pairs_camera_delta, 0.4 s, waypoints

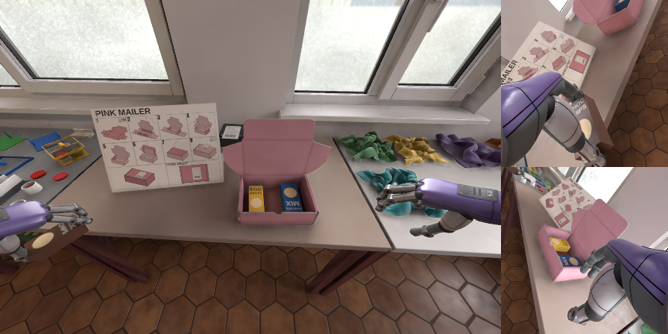R 321 109 359, -18 58 79, -70 -65 31, 60, tips 15 9 125, 24 85 125, 6 85 125, -10 40 66. L -435 157 377, -11 60 79, -60 59 -53, 91, tips 15 7 124, 24 -102 126, 6 -96 126, -10 -43 56. Base. Head 6 43. Camera 1306, 0 -73 -68

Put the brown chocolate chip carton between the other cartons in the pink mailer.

R: position x=+0 y=+0 z=+1 rotation rx=+0.0 ry=-0.2 rz=-0.5 grip=+1 thumb thumb_x=+0 thumb_y=+0 thumb_z=+0 index index_x=+0 index_y=+0 index_z=+0 middle middle_x=+0 middle_y=+0 middle_z=+0 ring ring_x=+0 ring_y=+0 ring_z=+0 | L: position x=+1 y=+0 z=+1 grip=-15 thumb thumb_x=+0 thumb_y=-11 thumb_z=+2 index index_x=-1 index_y=+7 index_z=+2 middle middle_x=+0 middle_y=+6 middle_z=+0 ring ring_x=+0 ring_y=+0 ring_z=+0 | base forward=+2 left=-40 turn_left=+2.4 | head pan=-0.1 tilt=+0.0
